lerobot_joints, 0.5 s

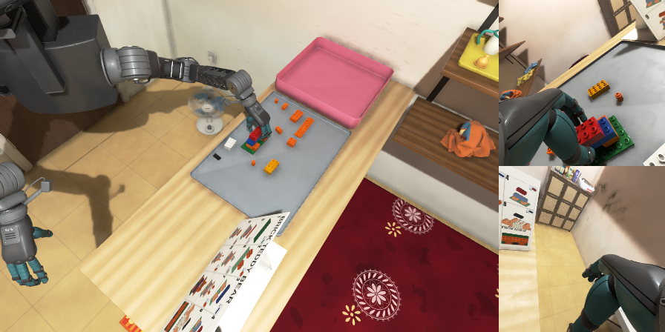R joints 96 15 -82 80 -119 84 -116, 636 10 1011, 0 0 -100, 100 0 0, 96, tips 15 -12 123, 21 106 124, 4 106 125, -13 107 122. L joints -45 26 73 125 51 -79 11, 203 666 845, 1 1 -100, -74 -67 -1, 43, tips 15 -17 124, 24 -75 125, 7 -76 125, -10 -42 62. Torso joints 228. Base. Camera 950 424 1781, -53 16 -83, 21 98 5
{"right_j1.pos": 96.2, "right_j2.pos": 15.5, "right_j3.pos": -82.3, "right_j4.pos": 79.7, "right_j5.pos": -119.0, "right_j6.pos": 83.8, "right_j7.pos": -116.1, "right_grip.pos": 100, "right_thumb_x.pos": 14.9, "right_thumb_y.pos": -12.0, "right_thumb_z.pos": 123.1, "right_index_x.pos": 21.1, "right_index_y.pos": 105.6, "right_index_z.pos": 124.2, "right_middle_x.pos": 3.9, "right_middle_y.pos": 106.3, "right_middle_z.pos": 125.3, "right_ring_x.pos": -12.5, "right_ring_y.pos": 106.7, "right_ring_z.pos": 121.6, "left_j1.pos": -45.5, "left_j2.pos": 26.2, "left_j3.pos": 73.3, "left_j4.pos": 124.6, "left_j5.pos": 51.4, "left_j6.pos": -78.6, "left_j7.pos": 11.0, "left_grip.pos": 45, "left_thumb_x.pos": 14.9, "left_thumb_y.pos": -17.0, "left_thumb_z.pos": 124.4, "left_index_x.pos": 24.2, "left_index_y.pos": -75.2, "left_index_z.pos": 125.4, "left_middle_x.pos": 6.8, "left_middle_y.pos": -75.7, "left_middle_z.pos": 125.0, "left_ring_x.pos": -9.9, "left_ring_y.pos": -41.9, "left_ring_z.pos": 61.6, "t1.pos": 228.5, "forward.pos": 0.0, "left.pos": 0.0, "turn_left.pos": 0.0}

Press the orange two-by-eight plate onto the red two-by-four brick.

{"right_j1.pos": 96.2, "right_j2.pos": 15.4, "right_j3.pos": -82.3, "right_j4.pos": 79.7, "right_j5.pos": -119.0, "right_j6.pos": 83.8, "right_j7.pos": -116.1, "right_grip.pos": 100, "right_thumb_x.pos": 14.9, "right_thumb_y.pos": -12.0, "right_thumb_z.pos": 123.1, "right_index_x.pos": 21.1, "right_index_y.pos": 105.6, "right_index_z.pos": 124.3, "right_middle_x.pos": 3.9, "right_middle_y.pos": 106.3, "right_middle_z.pos": 125.3, "right_ring_x.pos": -12.6, "right_ring_y.pos": 106.7, "right_ring_z.pos": 121.6, "left_j1.pos": -45.5, "left_j2.pos": 27.2, "left_j3.pos": 74.7, "left_j4.pos": 124.9, "left_j5.pos": 52.3, "left_j6.pos": -80.1, "left_j7.pos": 11.4, "left_grip.pos": 44, "left_thumb_x.pos": 15.1, "left_thumb_y.pos": -18.2, "left_thumb_z.pos": 124.4, "left_index_x.pos": 24.2, "left_index_y.pos": -74.9, "left_index_z.pos": 125.4, "left_middle_x.pos": 6.8, "left_middle_y.pos": -75.3, "left_middle_z.pos": 125.0, "left_ring_x.pos": -9.9, "left_ring_y.pos": -40.3, "left_ring_z.pos": 66.0, "t1.pos": 228.5, "forward.pos": 0.0, "left.pos": 0.0, "turn_left.pos": 0.0}
